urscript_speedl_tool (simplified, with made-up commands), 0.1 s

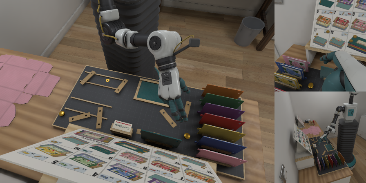R 150 526 278, 53 82 -23, -30 -8 -95, 96, tips 15 -12 123, 23 106 124, 6 106 125, -10 40 66, -21 39 60. Base. Camera 725, -2 85 53, 100 3 0

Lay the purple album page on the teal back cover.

speedl(in_tool([0.031, -0.047, 0.047, 0.09, 0.05, 0.03]), a=5)
rq_move(0)
set_thumb([0.000, 0.000, 0.000])
set_index([0.000, 0.000, 0.000])
set_middle([0.000, 0.000, 0.000])
set_ring([0.000, 0.000, 0.000])
set_little([0.000, 0.000, 0.000])
set_base([0.000, 0.000, 0.00])
